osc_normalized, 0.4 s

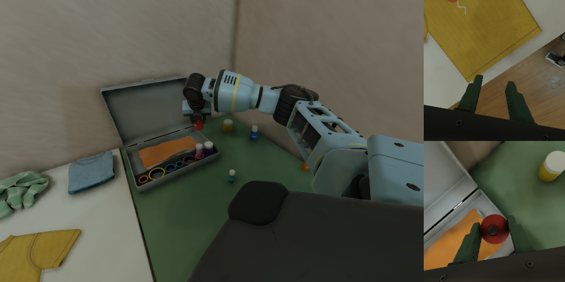R 607 -528 911, 32 -36 -88, -75 -66 0, 41. L 424 296 947, 21 -1 -98, -92 -34 -19, 37. Base. Head -53 37. Camera 186 -69 1264, 48 -64 -60, -80 -60 0

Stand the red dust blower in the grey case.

[-0.249, 0.532, 0.072, 0.010, -0.005, -0.368, 0.44, 0.000, 0.000, 0.000, 0.000, 0.000, 0.000, 0.33, 0.000, 0.000, 0.000, 0.000, 0.000]
